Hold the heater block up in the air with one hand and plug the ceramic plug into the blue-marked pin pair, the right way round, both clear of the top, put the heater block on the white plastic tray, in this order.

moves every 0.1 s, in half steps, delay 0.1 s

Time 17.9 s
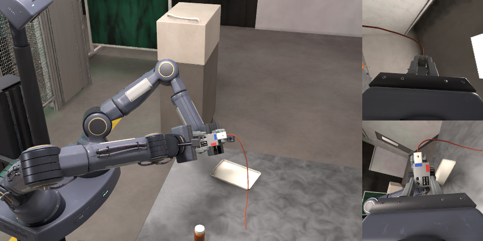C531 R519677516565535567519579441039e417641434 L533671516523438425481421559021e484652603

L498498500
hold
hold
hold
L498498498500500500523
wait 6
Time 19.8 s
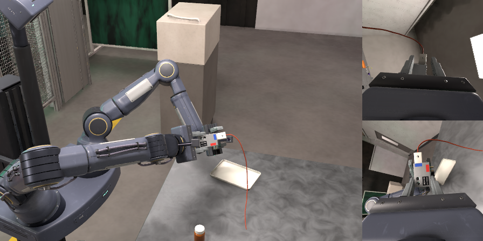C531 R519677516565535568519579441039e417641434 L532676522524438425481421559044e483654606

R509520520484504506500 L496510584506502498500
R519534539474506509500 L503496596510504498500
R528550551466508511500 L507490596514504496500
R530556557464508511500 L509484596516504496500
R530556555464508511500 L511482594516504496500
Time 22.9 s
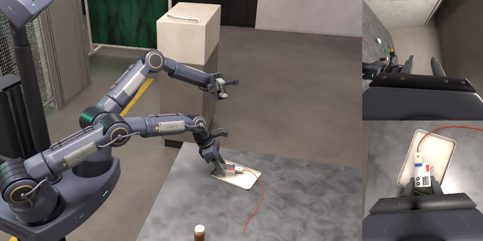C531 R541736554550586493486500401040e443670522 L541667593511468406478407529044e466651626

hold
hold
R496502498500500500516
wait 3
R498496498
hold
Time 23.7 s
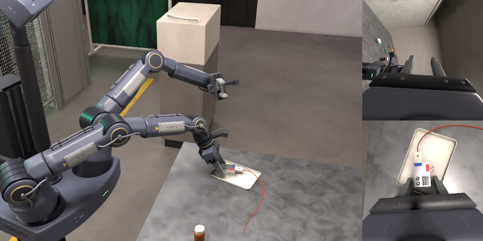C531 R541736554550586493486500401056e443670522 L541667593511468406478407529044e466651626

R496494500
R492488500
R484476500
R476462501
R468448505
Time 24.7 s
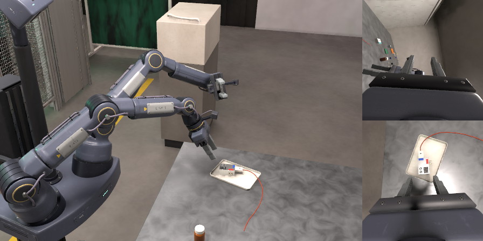C531 R529715557550586493487500401056e432650522 L541666593511468406478407529044e466651626

R462436513
R472454509
R482470507
R490488502
hold
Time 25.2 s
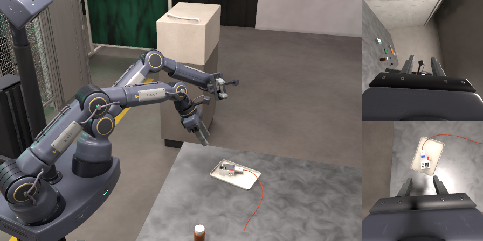C531 R523704560550586493486500401056e428644522 L541667593511468406478407529044e466651626

hold
hold
R498498498
hold
hold
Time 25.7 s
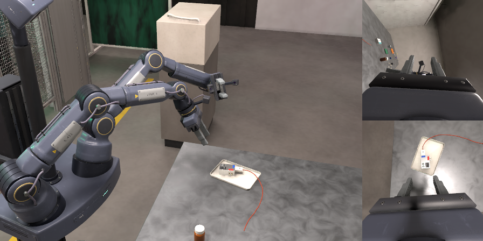C531 R523704560550586493486500401056e428644522 L541667593511468406478407529044e466651626

hold
hold
hold
hold
hold
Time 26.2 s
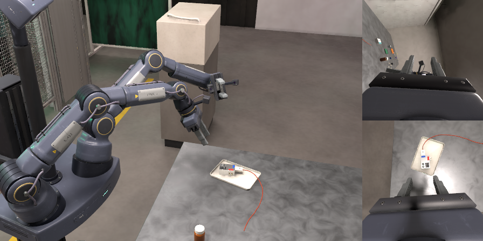C531 R523704560550586493486500401056e428644522 L541667593511468406478407529044e466651626

done
